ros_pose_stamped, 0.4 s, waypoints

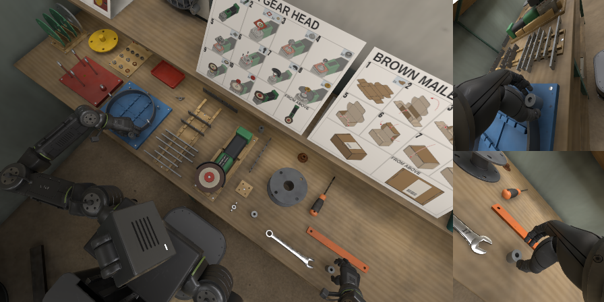R 331 -552 64, 0 0 -100, 100 9 0, 38, tips 12 15 104, 20 65 105, 5 64 105, -9 34 55, -18 33 50. L 316 412 44, 1 0 -100, -68 74 0, 38, tips 12 -14 104, 20 -65 105, 5 -64 105, -8 -33 53, -18 -33 49. Base. Camera 190 -158 1013, 29 18 -94, 57 -82 2
right_pose: {position: {x: 0.3314, y: -0.5519, z: 0.0642}, orientation: {x: 0.676, y: 0.737, z: 0.001, w: 0.001}}
right_gripper: {position: 0.0375}
right_thumb: {thumb_x: 0.0123, thumb_y: 0.0145, thumb_z: 0.1042}
right_index: {index_x: 0.0200, index_y: 0.0648, index_z: 0.1050}
right_middle: {middle_x: 0.0051, middle_y: 0.0645, middle_z: 0.1051}
right_ring: {ring_x: -0.0086, ring_y: 0.0338, ring_z: 0.0554}
right_little: {little_x: -0.0182, little_y: 0.0326, little_z: 0.0500}
left_pose: {position: {x: 0.3157, y: 0.4119, z: 0.0438}, orientation: {x: -0.364, y: 0.932, z: 0.000, w: 0.006}}
left_gripper: {position: 0.0380}
left_thumb: {thumb_x: 0.0124, thumb_y: -0.0141, thumb_z: 0.1044}
left_index: {index_x: 0.0203, index_y: -0.0650, index_z: 0.1049}
left_middle: {middle_x: 0.0051, middle_y: -0.0644, middle_z: 0.1050}
left_ring: {ring_x: -0.0079, ring_y: -0.0332, ring_z: 0.0531}
left_little: {little_x: -0.0182, little_y: -0.0329, little_z: 0.0488}
base: {forward: 0.0000, left: 0.0000, turn_left: 0.000}

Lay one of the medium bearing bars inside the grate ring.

right_pose: {position: {x: 0.3315, y: -0.5518, z: 0.0643}, orientation: {x: 0.676, y: 0.737, z: 0.001, w: 0.000}}
right_thumb: {thumb_x: 0.0124, thumb_y: 0.0144, thumb_z: 0.1042}
right_index: {index_x: 0.0200, index_y: 0.0648, index_z: 0.1049}
right_middle: {middle_x: 0.0050, middle_y: 0.0643, middle_z: 0.1050}
right_ring: {ring_x: -0.0086, ring_y: 0.0338, ring_z: 0.0547}
right_little: {little_x: -0.0180, little_y: 0.0325, little_z: 0.0501}
left_pose: {position: {x: 0.3162, y: 0.4117, z: 0.0549}, orientation: {x: -0.364, y: 0.932, z: 0.000, w: 0.006}}
left_gripper: {position: 0.0252}
left_thumb: {thumb_x: 0.0123, thumb_y: -0.0226, thumb_z: 0.1044}
left_index: {index_x: 0.0203, index_y: -0.0570, index_z: 0.1049}
left_middle: {middle_x: 0.0051, middle_y: -0.0564, middle_z: 0.1050}
left_ring: {ring_x: -0.0079, ring_y: -0.0333, ring_z: 0.0554}
left_little: {little_x: -0.0181, little_y: -0.0333, little_z: 0.0493}
